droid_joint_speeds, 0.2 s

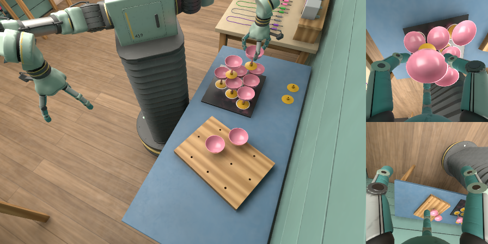R joints 122 58 -101 105 -114 126 58, 437 -329 386, 0 0 -100, -57 82 0, 142, tips 0 -82 147, 71 41 147, -71 41 147. L joints 76 105 -71 132 -120 111 -28, 241 474 245, 0 0 -100, 94 -34 0, 75, tips 0 45 146, 40 -23 146, -39 -23 146. Torso joints 385. Base. Camera 986 -1 952, -54 6 -84, 23 97 -8

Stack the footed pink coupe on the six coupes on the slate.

[0.00, 0.00, 0.00, 0.00, 0.00, 0.00, 0.00, 0.00, 0.000, 0.000, 0.000, 0.000, 0.000, 0.000, 0.000, 0.000, 0.000, -0.07, 0.00, -0.38, 0.05, -0.05, -0.48, 0.27, 0.57, 0.000, 0.000, 0.000, 0.000, 0.000, 0.000, 0.000, 0.000, 0.000, 0.000, 0.000, 0.000, 0.00]
